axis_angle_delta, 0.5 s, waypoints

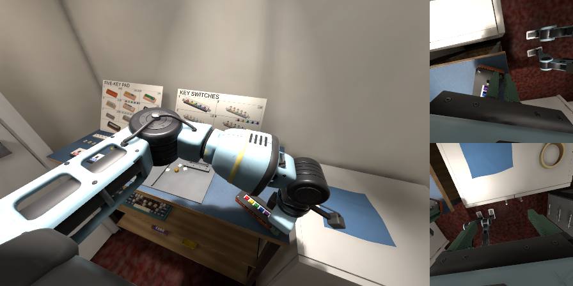R 415 -378 200, 0 0 -100, 0 -100 0, 110. L 425 -83 34, 0 0 -100, -90 43 0, 12. Base. Camera 194 28 471, 76 25 -60, 32 -95 0

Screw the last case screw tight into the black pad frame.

right position: 0.0 0.0 0.0
left position: 0.1 0.0 -0.1; rotation: 0.00 0.00 1.00 60.7
base: 0.0 0.0 0.0
